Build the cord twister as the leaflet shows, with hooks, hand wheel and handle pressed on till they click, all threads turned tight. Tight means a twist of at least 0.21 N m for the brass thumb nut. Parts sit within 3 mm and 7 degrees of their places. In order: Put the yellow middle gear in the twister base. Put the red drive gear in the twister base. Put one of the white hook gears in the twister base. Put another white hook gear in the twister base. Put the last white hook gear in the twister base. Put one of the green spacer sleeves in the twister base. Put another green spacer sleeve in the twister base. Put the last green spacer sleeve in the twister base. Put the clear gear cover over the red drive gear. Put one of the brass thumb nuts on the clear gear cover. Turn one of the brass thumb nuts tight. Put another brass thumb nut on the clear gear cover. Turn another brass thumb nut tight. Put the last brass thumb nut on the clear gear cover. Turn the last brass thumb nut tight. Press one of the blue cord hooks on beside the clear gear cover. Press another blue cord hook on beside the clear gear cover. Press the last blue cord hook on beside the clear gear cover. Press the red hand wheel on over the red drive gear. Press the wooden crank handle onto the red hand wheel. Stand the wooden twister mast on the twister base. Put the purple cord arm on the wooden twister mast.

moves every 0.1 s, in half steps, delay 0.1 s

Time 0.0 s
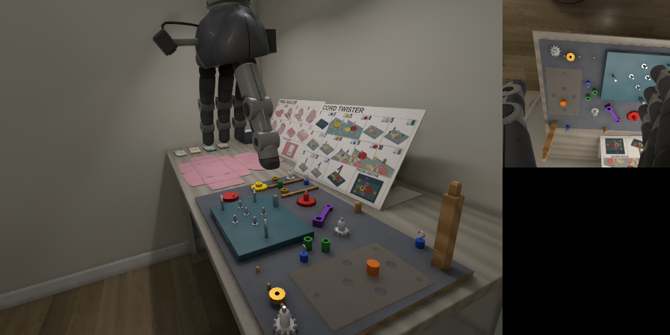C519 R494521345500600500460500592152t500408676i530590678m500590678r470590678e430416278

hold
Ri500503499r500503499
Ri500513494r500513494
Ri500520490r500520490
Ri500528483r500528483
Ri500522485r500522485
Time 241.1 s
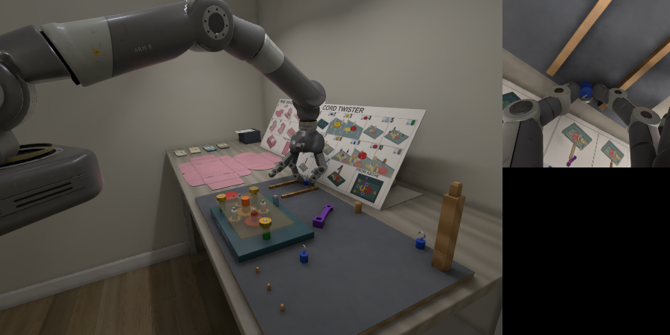C519 R542584459497600502414496550013t500480676i530620661m500517678r470619662e477470400

R499486498i500493505m500490496r500494504
R497474497500502500500t500507497i500495504m500490496r500494504
R490466493500506500500i500497502m500490497r500494504
R476464482500516500500i500499500r500492505
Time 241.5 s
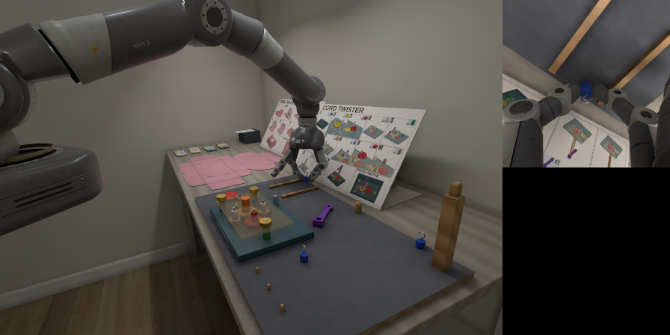C519 R541580458497600503414496551012t500481675i530609670m500516677r470612667e477467400

R464466471500524500500t500507498r500492505
R454474463499530502500i500497502m500489496r500492504
R448480459499534502500i500493504r500494503
R446484459500536500500r500494503e463432488
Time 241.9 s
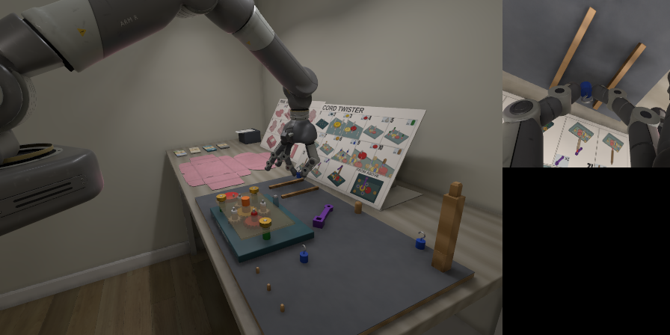C519 R533574452497600503426496567012t500481675i530607670m500517678r470602673e472453396

R446482459500536500500i500496502r500494503
R446482459499536502500i500497501
R446484459499534502500i500497501r500496501
R446484457498534501500i500496502
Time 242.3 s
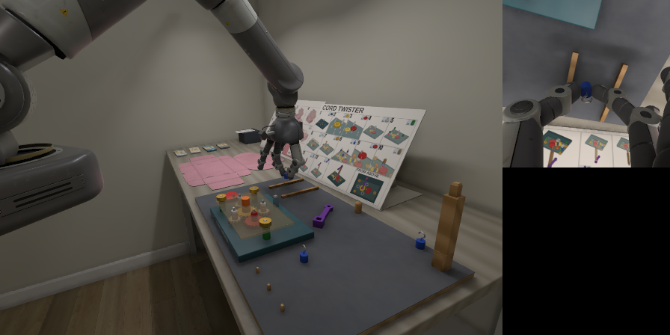C519 R521570442498600504447496585012t500481675i530600674m500517678r470596676e464439393

R446482459500536500500i500496502r500499500
R446482459501536502500
R448484459499534502500
R446484459498534501500
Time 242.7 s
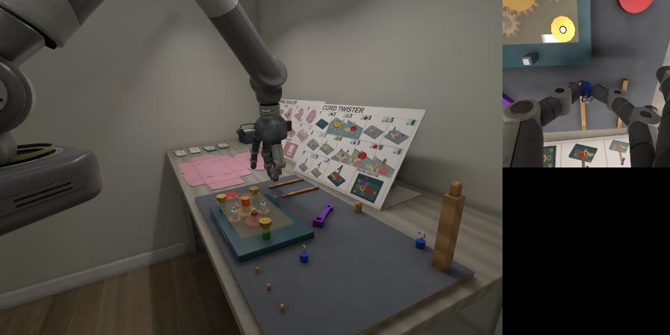C519 R510566433499600505472496596012t500481675i530596676m500517678r470594676e456428389

R446482459498534501500
R446482459501534502500
R448484459501536502500
R446484459498534501500
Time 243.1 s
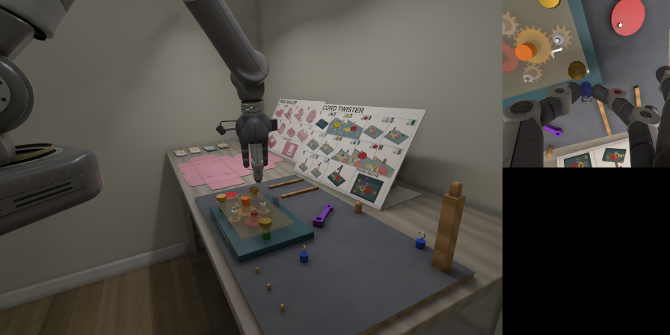C519 R498563424501600505499495600012t500481675i530596676m500517678r470594676e446419385

R449486461498532501500
R455494467499530502500
R467506472499524502500
R478518483500514500500
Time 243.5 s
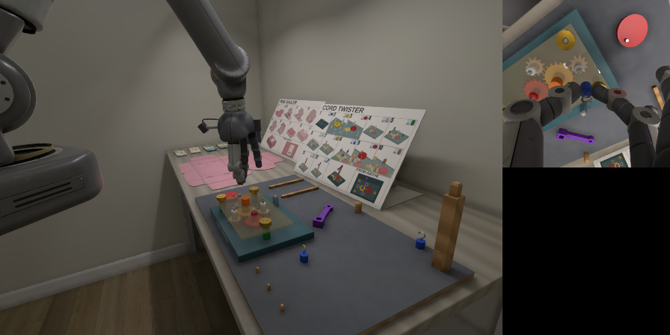C519 R488561416501600504523496597012t500482675i530596676m500517678r470594676e437413381

R490522493500506500500
R497514497
hold
hold
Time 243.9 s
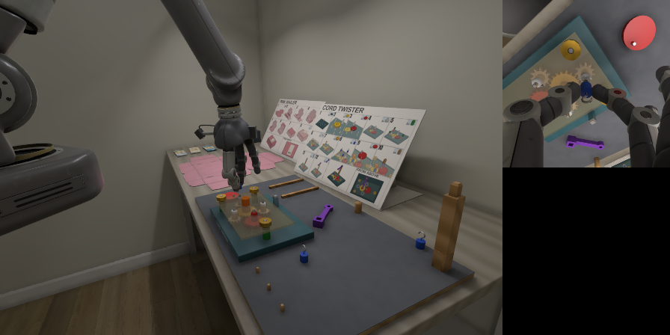C519 R486564414501600504528496596012t500482675i530596676m500517678r470594676e437413382

R498500501
hold
hold
R500508500
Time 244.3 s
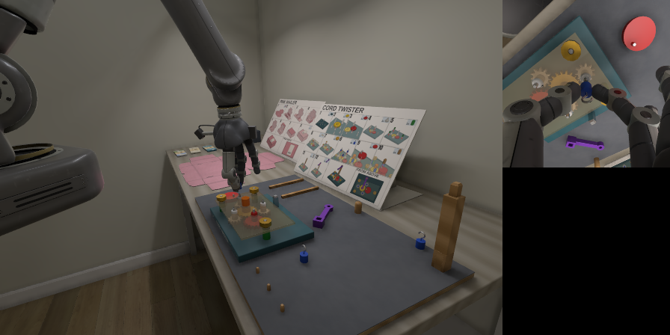C519 R485564414501600504528496596012t500482675i530596676m500517678r470594676e438413382

R500516500
R501518502
R499514502502500499500
R498512501
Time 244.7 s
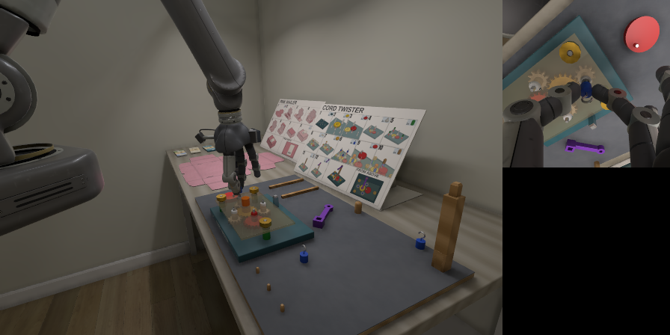C519 R485567414501600504528496596012t500482675i530596676m500517678r470594676e439414383

R500510500
R500510500
R500510500
hold
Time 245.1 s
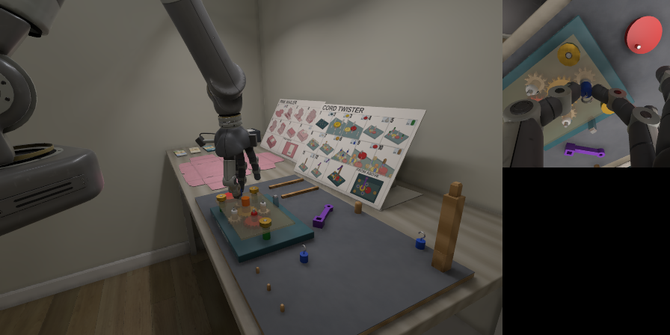C519 R485570414501600505528495596012t500482675i530596676m500517678r470594676e441416384

R500502500
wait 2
Rt500510496i500501499m500484494r500503499
Rt500521490i500505497m500468483r500507497
Rt500533481m500452468r500505498
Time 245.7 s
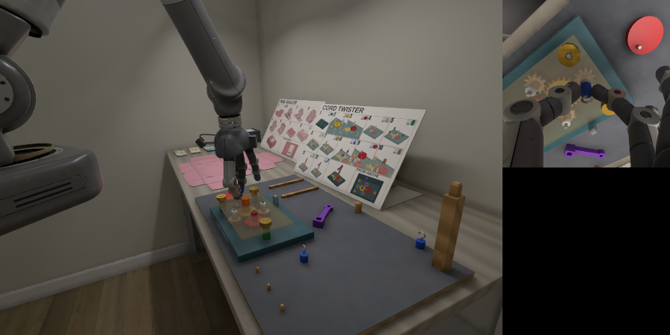C519 R485570414502600505528495596011t500482675i530596676m500516677r470596675e442416384

Rt500535480i500501499m500449465r500501500
Ri500497501r500497501
R500502500i500496502m500449465r500496502
R500504500
R500506500i500498501r500498501
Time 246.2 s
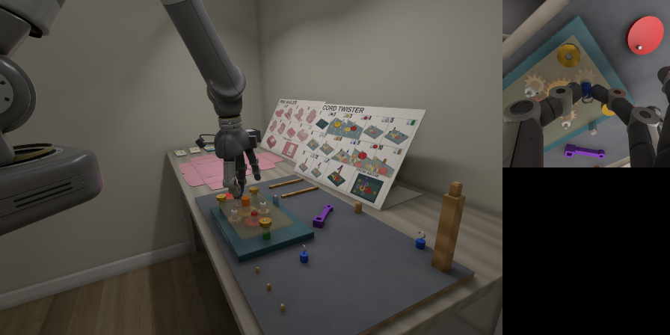C519 R485570414502600505528495596009t500483674i530597675m500516677r470597675e442416384

R500508500
R500512500
R500514500
R500518500
R500520500
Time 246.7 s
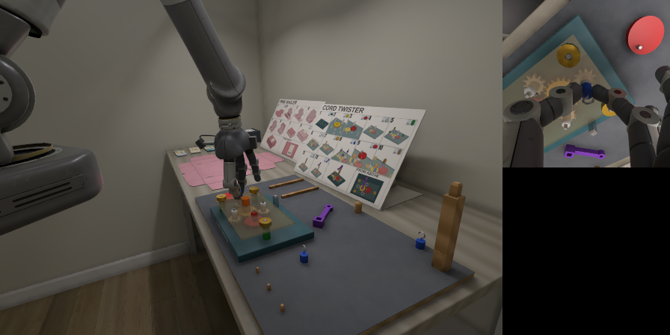C519 R485571414502600505528495596009t500484674i530595676m500516677r470595676e442416384

R498522501
R498524501
R500526500
R500528500498500501500
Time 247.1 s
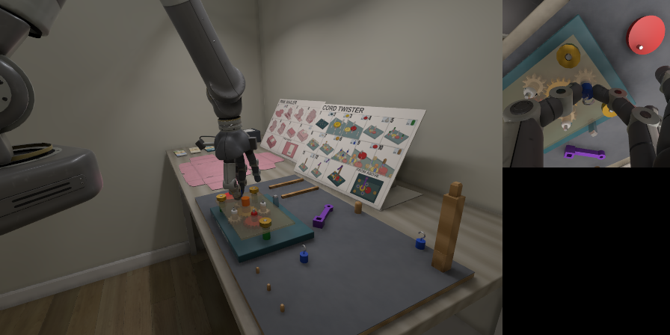C519 R485571414502600505528494596008t500484673i530595676m500516677r470595676e443417385

R498530501
R499530502
hold
hold
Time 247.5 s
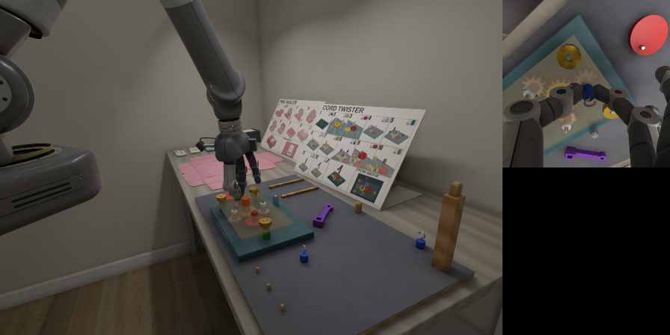C519 R485572414502600504528495596008t500485673i530595676m500517677r470595676e443417385

R499518502
R499512502
R499506502
R499502502t500525488m500458476
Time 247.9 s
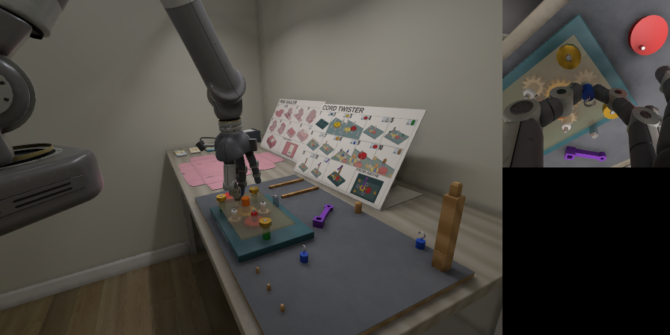C519 R485572414502600504528495596008t500485673i530595676m500517677r470595676e443417385

Rt500509496m500484494
R500502500t500500499m500501500
Rt500499499m500502500
Rt500498500m500502500
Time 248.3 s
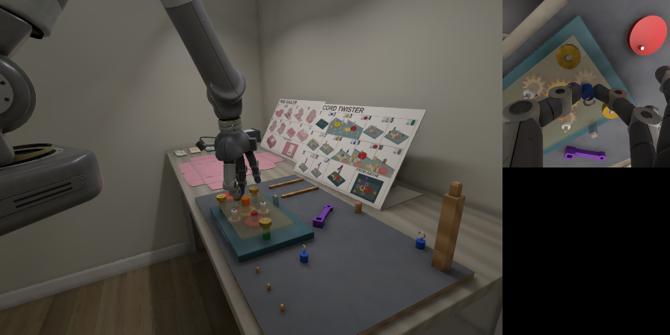C519 R485572414502600504528495596012t500483673i530595676m500519678r470595676e442417385

Rt500497500m500503500
Rt500497500
Rt500497500
Rm500502500
Rt500498500
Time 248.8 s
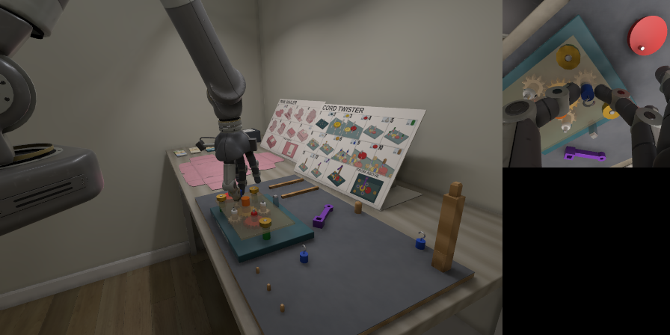C519 R485572414502600504528495596018t500480673i530595676m500521678r470595676e443417385

Rt500498500
R500494500498500501500
R501486502
R501482504496500501500t500499501i500512494m500501500r500512494
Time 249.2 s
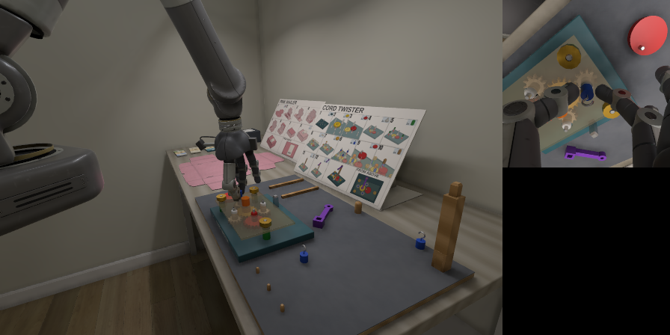C519 R485571414502600504528496596020t500478673i530595676m500522678r470595676e442417385

R501480502494500502500t500497502i500517491r500519489
R502482501i500517490m500501500r500519488
R502484501497500503500t500497502i500516489r500516489
R500490500i500513490r500512491
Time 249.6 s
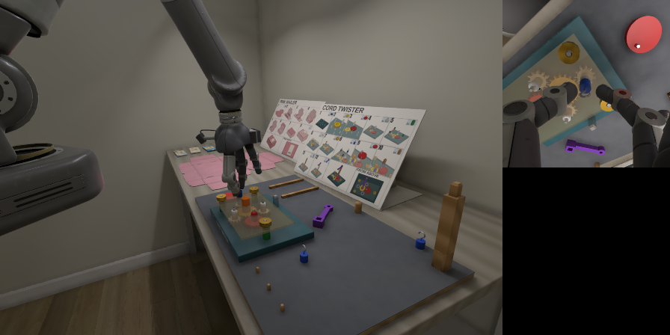C519 R485567415501600501528499596024t500476675i530612667m500523678r470613666e439415385

Ri500510492r500508493
hold
Rt500503500i500503497m500497500r500503498
Rt500504500m500496500
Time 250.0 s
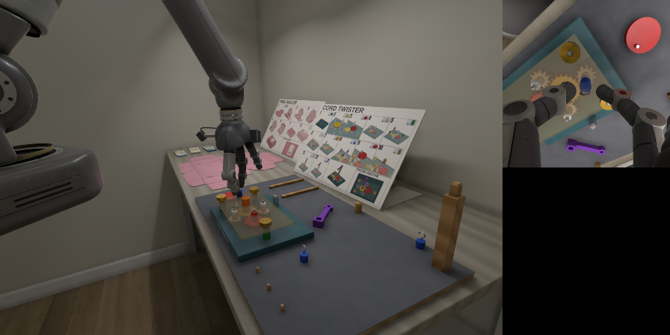C519 R485566415500600500528500596025t500474676i530623658m500523678r470623658e439415385

Rt500504500i500501499
Rt500504500m500496500
Rt500504500m500496500
Rt500504500m500496500
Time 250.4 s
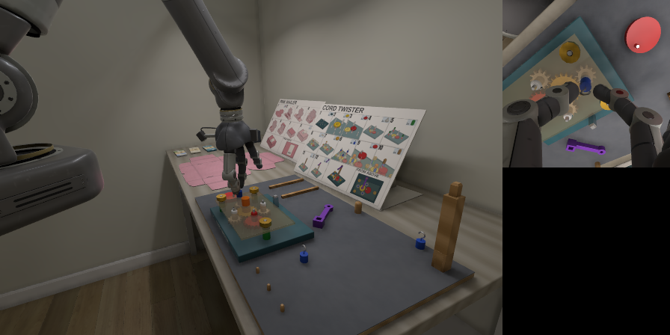C519 R485566415500600500528500596016t500479676i530625656m500519678r470625657e439415385

Rt500504500m500496500
Rt500499500m500496500
Rt500512495i500498502m500480491r500498502
Rt500526487i500496504m500462477r500494505
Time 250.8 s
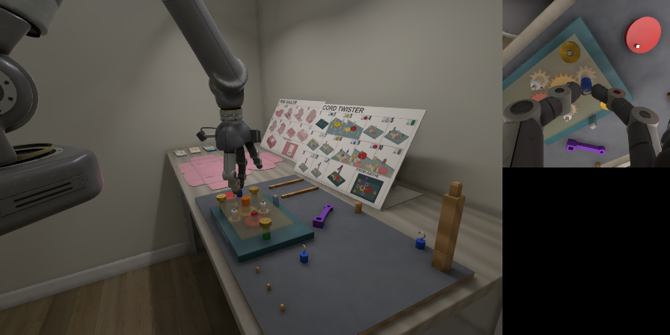C519 R485566415500600500528500596011t500481676i530625657m500516678r470625657e439415385

Rt500537479i500493506m500451464r500493506
R500502500t500532481i500492506m500460472r500492506
Rt500532481i500492506m500459472r500492506
R500506500i500492506r500492506
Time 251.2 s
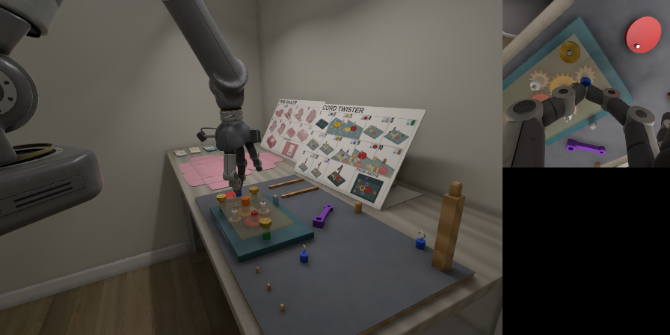C519 R486567415500600500528500596000t500487673i530617663m500507674r470617664e439415385

R500508500t500527485i500492505m500464477r500492505
R500510500t500521489i500492505m500470483r500492505
R499514498t500516492i500492505m500477488r500492505
R498518499t500518491i500492505m500474486r500492505
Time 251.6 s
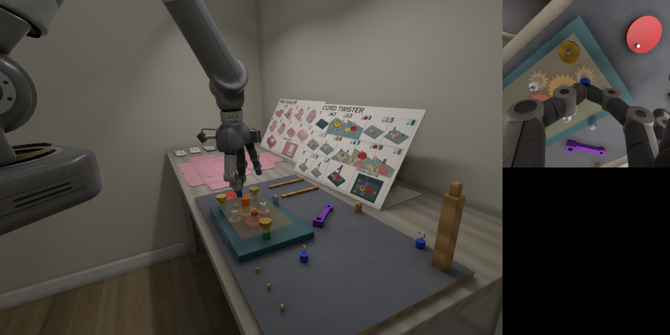C519 R486567415500600500528500596000t500489673i530608669m500507674r470607670e440416386

R498522501t500522489i500492505m500469482r500492505
R498526501t500525486i500491504m500463476
R498530499t500528484i500493503m500459472r500498501
R498530499t500529482i500495502m500458470
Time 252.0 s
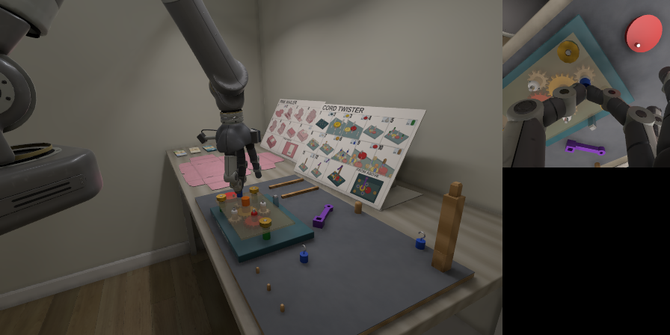C519 R486568415500600500528499596000t500489673i530597675m500507673r470599675e440416386

Rr500501499
Rr500500499
hold
Rr500497501
hold
Rt500527485m500461474r500496502
R498522499t500523488m500467480
R498514499t500520491m500471484
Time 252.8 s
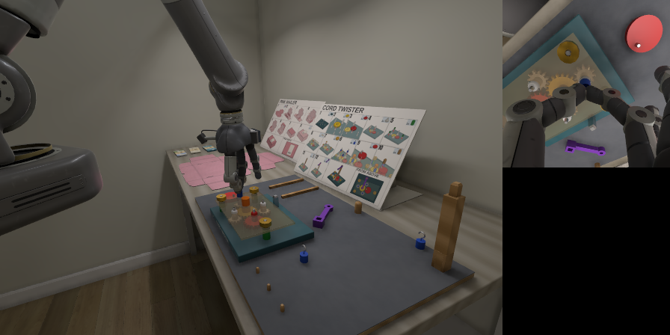C519 R486568415500600500528499596000t500489672i530594676m500507673r470595676e440416386

R498508499t500517492m500473486
R498504499t500513495m500480491
R498504501t500505498m500493497
Rt500500499m500500499
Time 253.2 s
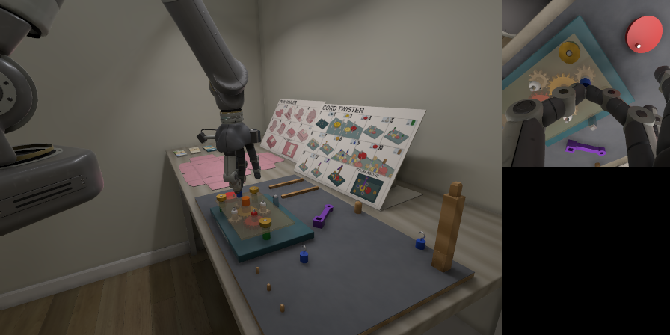C519 R486567415500600500528500596000t500488673i530594676m500507674r470594677e439416386

Rt500499499m500502499
Rt500498499m500502499
Rt500497500m500503500
Rt500491502i500514493m500510503r500515492
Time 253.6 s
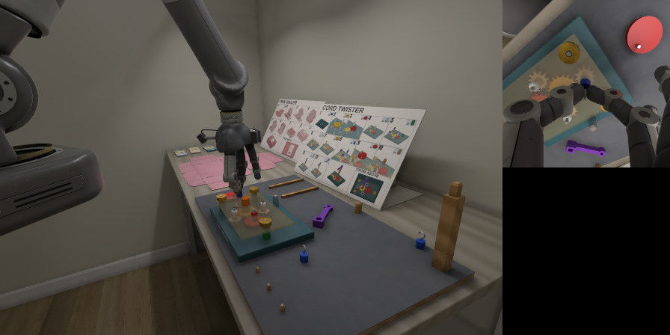C519 R486568415500600500528500596001t500486672i530594676m500510673r470594677e440416386

Rt500487503i500517491m500515505r500520489
Rt500491503i500517490m500518506r500520488
R500502500i500516489m500517506r500516489
R500498500i500513490m500504502r500512491
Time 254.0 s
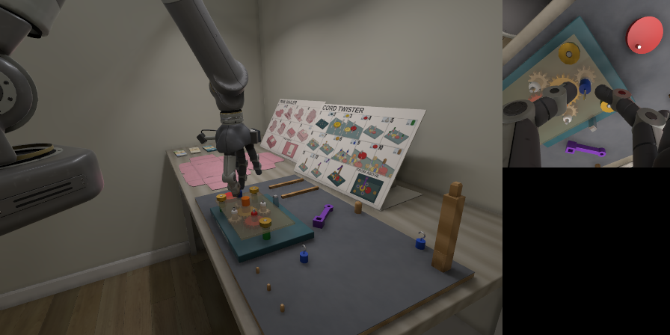C519 R485568415500600500528500596026t500475675i530611667m500525678r470614666e440416386

R500486500i500510492m500498500e488494501
R503474497i500506495m500496499r500503497
R513460494499504498500m500497499r500502498
R527452486499506498500r500503497
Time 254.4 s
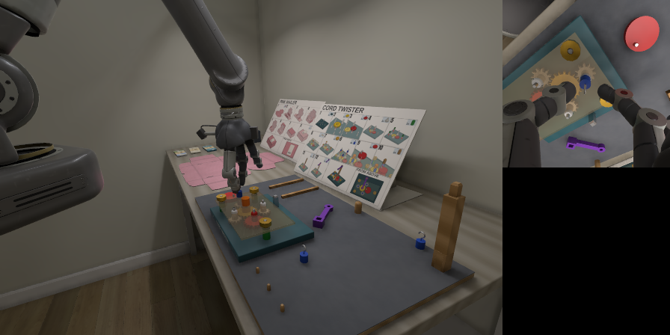C519 R486564414500600500528500596028t500474676i530624658m500525678r470622660e438415385

R549458475500510500500
R570474463500514500500
R587494456498518499500r500504496
R594508452498520499500
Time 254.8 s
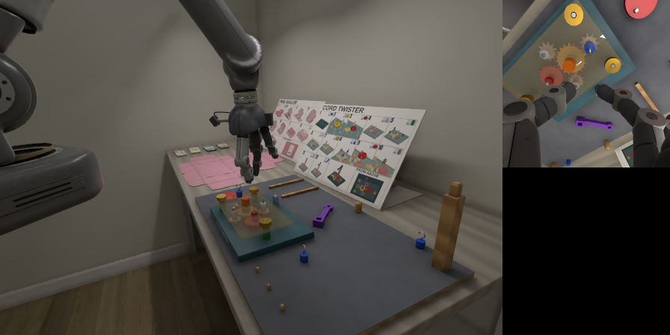C519 R499556408501600500537500593027t500474676i530625657m500524678r470622660e437412381

R596518449499520498500
R598520449499520496500r500505496
R596520449499520496500
R594520452499520496500r500503497
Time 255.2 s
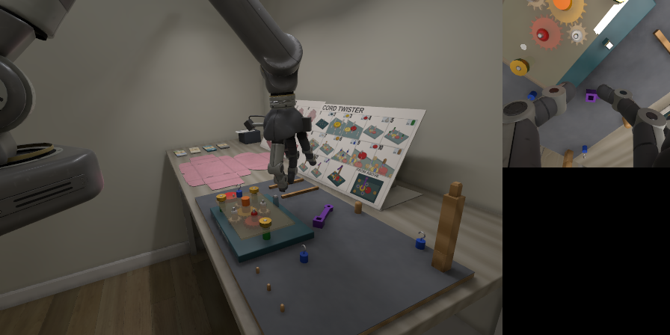C519 R520560397502600498551501586027t500474676i530625657m500524678r470624658e450419381

R594520452499518496500
R596520449499518496500
R596520449499520496500
R594520452499520496500
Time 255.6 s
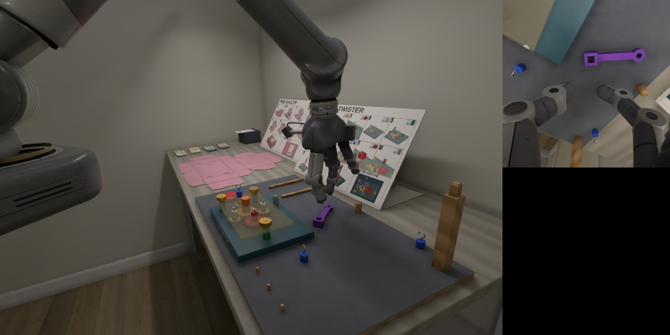C519 R541564386503600497563501578027t500474676i530625657m500524678r470625656e463429380

R594520452499520496500
R596520451497520497500
R596520449497520497500
R592520452499518496500
